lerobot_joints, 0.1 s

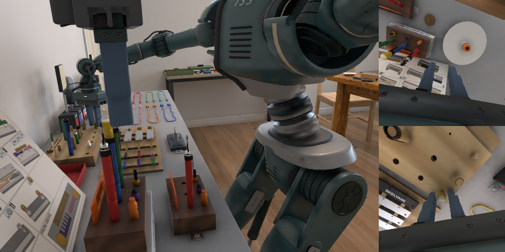R joints 74 63 -86 76 -94 79 -35, 494 -449 57, -1 0 -100, 74 -67 -1, 24. L joints 126 74 -107 111 -74 102 -142, 382 356 290, 1 -1 -100, 0 100 -1, 27. Torso joints 392. Base. Camera 378 633 354, -21 -93 -30, -97 24 -5
{"right_j1.pos": 74.3, "right_j2.pos": 62.7, "right_j3.pos": -85.8, "right_j4.pos": 75.6, "right_j5.pos": -94.5, "right_j6.pos": 79.2, "right_j7.pos": -35.1, "right_grip.pos": 22, "left_j1.pos": 126.0, "left_j2.pos": 73.8, "left_j3.pos": -106.5, "left_j4.pos": 111.2, "left_j5.pos": -74.1, "left_j6.pos": 102.3, "left_j7.pos": -142.1, "left_grip.pos": 24, "t1.pos": 391.8, "forward.pos": 0.0, "left.pos": 0.0, "turn_left.pos": 0.0}

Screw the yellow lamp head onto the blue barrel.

{"right_j1.pos": 74.3, "right_j2.pos": 62.7, "right_j3.pos": -85.8, "right_j4.pos": 75.5, "right_j5.pos": -94.5, "right_j6.pos": 79.2, "right_j7.pos": -35.1, "right_grip.pos": 2, "left_j1.pos": 126.0, "left_j2.pos": 73.8, "left_j3.pos": -106.5, "left_j4.pos": 111.1, "left_j5.pos": -74.1, "left_j6.pos": 102.3, "left_j7.pos": -142.1, "left_grip.pos": 24, "t1.pos": 391.8, "forward.pos": 0.1, "left.pos": -0.1, "turn_left.pos": 0.0}
